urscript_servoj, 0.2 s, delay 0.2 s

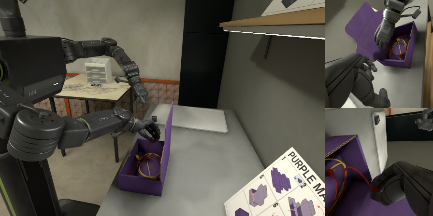R joints 70 21 -101 97 14 -38 15, 543 73 944, 69 -3 -72, 9 99 5, 11, tips 12 26 104, 17 50 105, 4 49 106, -11 44 102, -23 46 92. L joints 102 80 -119 129 69 -38 18, 426 239 1016, 2 -1 -100, -78 63 -3, 27, tips 13 -12 90, 13 -67 92, 5 -37 63, -8 -34 56, -18 -33 50. Torso joints 808. Base. Camera 687 -594 1392, -15 90 -40, 98 18 3
servoj([1.2239, 0.3600, -1.7643, 1.6868, 0.2358, -0.6638, 0.2663]) # right
rq_move(219) # right
set_thumb([0.012, 0.026, 0.104]) # right
set_index([0.017, 0.050, 0.105]) # right
set_middle([0.004, 0.049, 0.106]) # right
set_ring([-0.011, 0.044, 0.102]) # right
set_little([-0.023, 0.046, 0.092]) # right
servoj([1.7799, 1.3893, -2.0838, 2.2547, 1.1961, -0.6576, 0.3160]) # left
rq_move(170) # left
set_thumb([0.013, -0.012, 0.090]) # left
set_index([0.013, -0.067, 0.092]) # left
set_middle([0.005, -0.037, 0.063]) # left
set_ring([-0.008, -0.034, 0.056]) # left
set_little([-0.018, -0.033, 0.050]) # left
set_torso([0.808])
set_base([0.000, 0.000, 0.0000])

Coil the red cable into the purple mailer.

servoj([1.0108, 0.3176, -1.6491, 1.7018, 0.2186, -1.0192, 0.6281]) # right
rq_move(255) # right
set_thumb([0.013, 0.040, 0.100]) # right
set_index([0.017, 0.043, 0.103]) # right
set_middle([0.004, 0.042, 0.103]) # right
servoj([1.8017, 1.3948, -2.0781, 2.2435, 1.2572, -0.6952, 0.2711]) # left
set_middle([0.005, -0.037, 0.062]) # left
set_little([-0.017, -0.033, 0.050]) # left
set_base([0.000, 0.000, 0.0002])
